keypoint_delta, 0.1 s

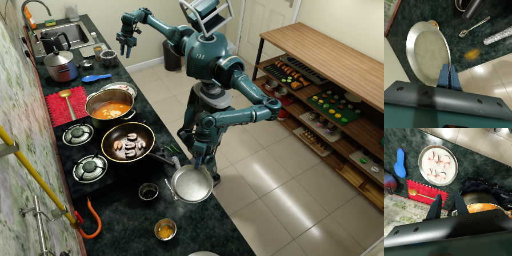R -395 786 1352, -26 96 -8, 85 19 -48, 30. L 27 900 632, -16 88 -44, 25 47 85, 4. Base. Camera 1992, 0 72 69, 100 0 0

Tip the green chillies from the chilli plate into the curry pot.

R500500500 L506554494504495487508498495
